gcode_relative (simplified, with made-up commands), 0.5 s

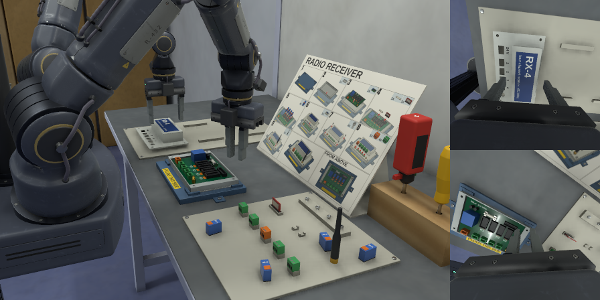R 441 -50 81, 0 0 -100, 57 -82 0, 20. L 372 327 66, 0 0 -100, 100 1 0, 80. Base. Camera 82 -869 443, 35 86 -37, 93 -37 0

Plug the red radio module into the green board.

T1 G91 G1 X25.2 Y-119.5 Z-0.9 A0.3 B-0.3 C44.9 S19.7
T2 G91 G1 X-0.1 Y-0.6 Z0.3
